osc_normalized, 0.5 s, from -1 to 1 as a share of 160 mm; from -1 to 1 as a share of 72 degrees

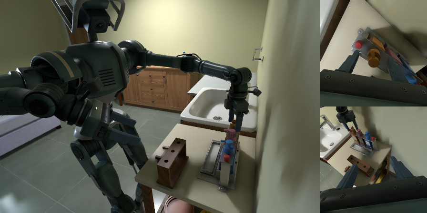R 379 -252 308, 61 54 -57, 67 -75 0, 80. L 601 142 153, 0 0 -100, 42 -91 0, 70. Base. Camera 635 -543 546, -45 79 -42, 88 46 -8

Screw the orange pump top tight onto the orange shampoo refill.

[0.000, 0.000, 0.000, 0.000, 0.000, 0.000, -0.46, -0.001, 0.001, -0.077, -0.001, -0.001, 0.254, 0.27, 0.000, 0.000, 0.000]
